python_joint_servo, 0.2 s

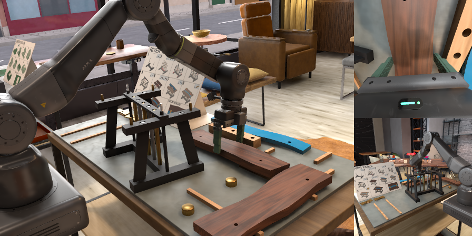R joints 3 64 60 -1 64 80, 664 -97 40, -14 -1 -99, 98 13 -14, 104. Torso joints 492. Base. Camera -71 -845 532, 55 76 -35, 79 -61 -8
arm.servo_j([0.048, 1.122, 1.039, -0.014, 1.123, 1.400])
arm.gripper.move(0.104)
torso.move(0.492)
base.move(0.000, 0.000, 0.000)

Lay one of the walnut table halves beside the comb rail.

arm.servo_j([0.048, 1.122, 1.037, -0.014, 1.125, 1.399])
arm.gripper.move(0.064)
